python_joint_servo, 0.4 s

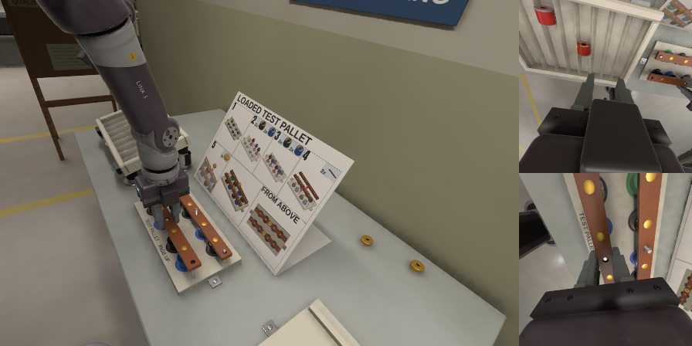R joints -25 49 25 86 1 20 114, 434 -16 66, 0 1 -100, 100 0 0, 26. L joints 14 22 36 80 0 41 -15, 469 293 215, 1 0 -100, 0 -100 0, 40. Torso joints 853. Base. Camera 311 -454 514, 54 62 -57, 80 -59 11
right.servo_j([-0.430, 0.858, 0.429, 1.498, 0.016, 0.352, 1.989])
right.gripper.move(0.026)
left.servo_j([0.252, 0.382, 0.630, 1.402, 0.008, 0.718, -0.255])
left.gripper.move(0.040)
torso.move(0.853)
base.move(0.000, 0.000, 0.000)

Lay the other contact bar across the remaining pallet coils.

right.servo_j([-0.430, 0.886, 0.433, 1.479, 0.016, 0.339, 1.988])
right.gripper.move(0.000)
